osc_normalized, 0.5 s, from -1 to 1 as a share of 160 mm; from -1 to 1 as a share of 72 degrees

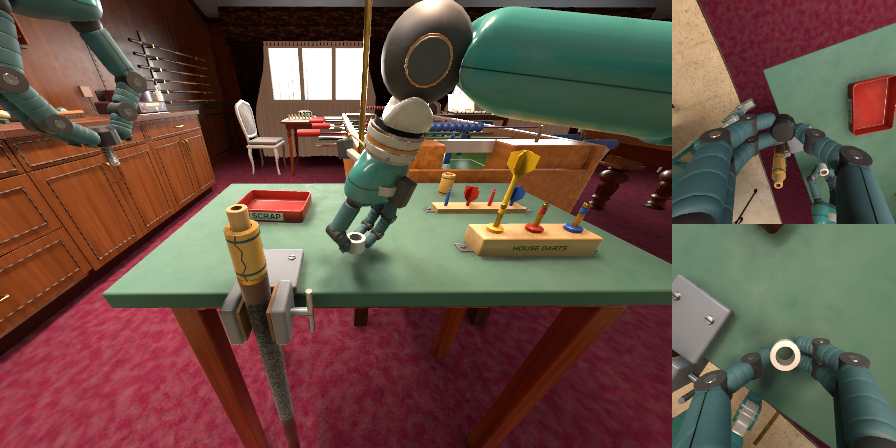R 481 -83 36, 26 16 -95, 52 -86 0, 22, tips 0 -20 144, 12 19 146, -12 19 146. L 473 193 202, 1 -1 -100, 88 -48 1, 17, tips 0 18 144, 12 -17 145, -12 -16 145. Base. Head -8 30. Camera 196 -13 230, 86 -12 -49, -14 -99 0

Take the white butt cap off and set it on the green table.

[0.005, -0.003, -0.092, 0.000, 0.000, 0.000, 0.88, 0.000, -0.022, 0.011, 0.000, 0.013, 0.009, 0.000, 0.013, 0.008, 0.000, 0.000, 0.000, 0.000, 0.000, 0.000, 0.95, 0.000, 0.000, 0.000, 0.000, 0.007, -0.001, 0.000, -0.010, 0.007, 0.000, 0.000, 0.000, 0.000, 0.000]
